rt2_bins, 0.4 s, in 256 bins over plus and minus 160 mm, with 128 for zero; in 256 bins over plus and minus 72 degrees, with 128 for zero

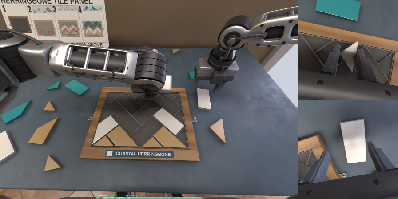R 427 -205 55, 3 0 -100, -10 -99 0, 72. L 419 -9 59, 50 -2 -86, -4 -100 0, 30. Base. Head 0 53. Camera 115 0 405, 61 0 -80, 0 -100 0

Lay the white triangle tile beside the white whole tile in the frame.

0 134 119 124 129 130 121 88 48 80 128 128 128 129 255 128 128 128 128 128
